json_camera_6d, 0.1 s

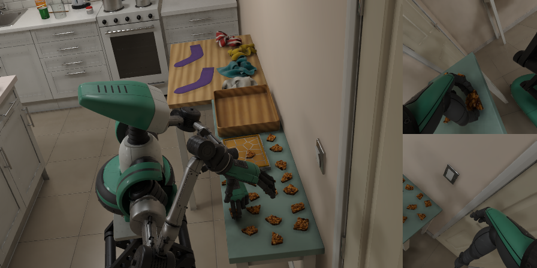R 127 163 1206, 15 83 54, 97 -22 6, 96, tips 15 -12 123, 21 106 124, 4 106 125, -13 107 122, -28 104 102. L 131 302 1738, 12 84 52, -17 -50 85, 42, tips 15 -16 124, 23 -76 125, 6 -71 125, -10 -40 65, -21 -39 59. Base. Camera 1229, -12 -83 -54
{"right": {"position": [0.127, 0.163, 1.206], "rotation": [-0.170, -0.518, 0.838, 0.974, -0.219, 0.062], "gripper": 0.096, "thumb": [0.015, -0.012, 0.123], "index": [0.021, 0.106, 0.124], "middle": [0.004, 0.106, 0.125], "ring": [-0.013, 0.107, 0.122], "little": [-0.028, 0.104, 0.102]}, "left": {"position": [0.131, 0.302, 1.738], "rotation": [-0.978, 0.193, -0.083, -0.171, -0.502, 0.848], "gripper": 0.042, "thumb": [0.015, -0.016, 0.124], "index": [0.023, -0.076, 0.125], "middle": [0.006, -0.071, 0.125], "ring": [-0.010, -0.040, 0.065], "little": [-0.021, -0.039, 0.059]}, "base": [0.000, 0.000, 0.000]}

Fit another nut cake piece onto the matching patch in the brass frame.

{"right": {"position": [0.127, 0.163, 1.206], "rotation": [-0.170, -0.518, 0.838, 0.974, -0.219, 0.062], "gripper": 0.096, "thumb": [0.015, -0.012, 0.123], "index": [0.021, 0.106, 0.124], "middle": [0.004, 0.106, 0.125], "ring": [-0.013, 0.107, 0.122], "little": [-0.028, 0.104, 0.102]}, "left": {"position": [0.130, 0.294, 1.732], "rotation": [-0.978, 0.193, -0.083, -0.171, -0.502, 0.848], "gripper": 0.027, "thumb": [0.015, -0.021, 0.124], "index": [0.023, -0.074, 0.125], "middle": [0.006, -0.069, 0.125], "ring": [-0.010, -0.040, 0.063], "little": [-0.021, -0.039, 0.057]}, "base": [0.000, 0.000, 0.000]}
